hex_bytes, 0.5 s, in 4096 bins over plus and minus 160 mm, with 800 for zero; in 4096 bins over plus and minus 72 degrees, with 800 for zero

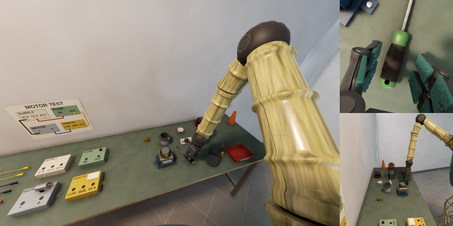R 150 712 510, -13 98 17, 80 0 60, 54. Base. Camera 1619, 0 56 83, 100 0 0

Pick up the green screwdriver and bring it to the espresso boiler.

7EB80576D7FC99B7FC7B4800800800
